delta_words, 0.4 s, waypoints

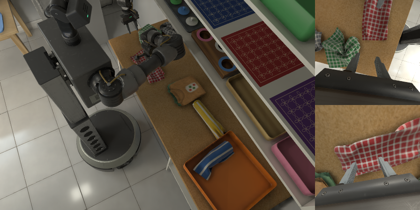R -10 1286 911, 5 100 3, -50 0 87, 64. L -133 1183 1127, 18 96 -21, -86 5 -51, 45. Base. Camera 2175, 2 90 44, 100 -2 0

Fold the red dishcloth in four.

R right 45 up 3 near 40 ccw 1 close 16 L down 1 tipnear 1 B500500500
